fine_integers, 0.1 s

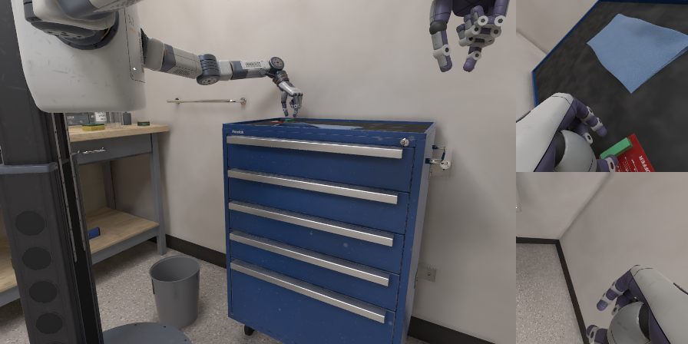R 664 -370 1111, 0 -9 -100, 100 -2 0, 11, tips 15 28 125, 15 65 126, 6 44 74, -10 40 66, -22 39 59. L 649 494 999, 0 1 -100, -60 80 0, 15, tips 15 -26 124, 15 -69 126, 6 -44 74, -10 -40 66, -22 -39 59. Base. Camera 282 -797 1057, 17 96 -23, 99 -17 0
66445,-37025,111108,21987,21505,-995,1146,1541,2794,12469,1487,6519,12556,629,4362,7406,-982,3980,6567,-2169,3873,5948,64863,49409,99856,-9852,29778,68,1508,1467,-2598,12402,1524,-6851,12612,639,-4361,7437,-986,-4008,6565,-2153,-3883,5915,0,0,0

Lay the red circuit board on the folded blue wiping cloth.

66454,-37030,111101,21990,21506,-993,1159,1538,2728,12424,1438,6481,12547,620,4382,7394,-990,4000,6565,-2150,3865,5947,64903,49397,98092,-9824,29806,3,1505,1461,-2610,12402,1586,-6923,12628,634,-4359,7445,-987,-4002,6571,-2129,-3886,5918,1,1,-2
